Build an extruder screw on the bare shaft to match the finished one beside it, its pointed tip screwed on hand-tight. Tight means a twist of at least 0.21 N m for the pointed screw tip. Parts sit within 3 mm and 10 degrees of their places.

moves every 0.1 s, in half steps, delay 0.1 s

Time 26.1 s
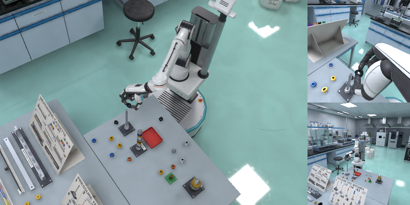C557 R492884488479592468416500554013t525542654i525588656m509564589r486561579l469559572e576813590

R500498502
hold
R503496503
hold
R500498502
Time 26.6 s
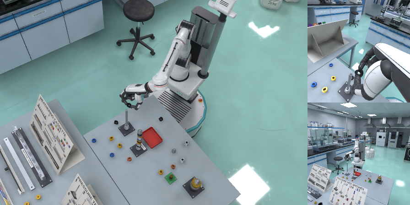C557 R493883488479592468416500554013t525542654i525588656m509564589r486561579l469559572e576813590

hold
hold
R488502486500496498500
R479508472500494498500
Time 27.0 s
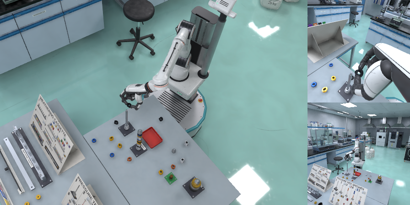C557 R493883488479592468416500554013t525542654i525588656m509564589r486561579l469559572e576813590

R479518474500494498500
R488524484498496499500
R494526493
R498528500
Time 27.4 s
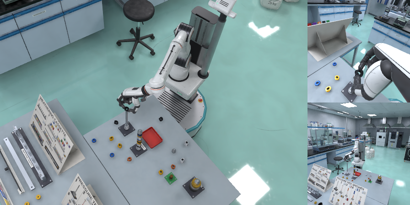C557 R489887483482593467414501551013t525542654i525588656m509564589r486561579l469559572e573814585

R501532504
R501542504
R500562502
R500580502
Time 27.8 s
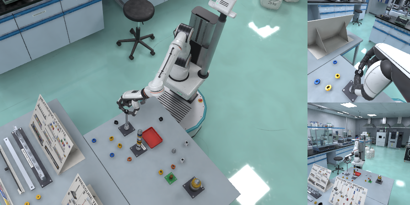C557 R489897483482592466414502551013t525542654i525588656m509564589r486561579l469559572e572815583

R500590502
R500592502
R500592502
R500590502
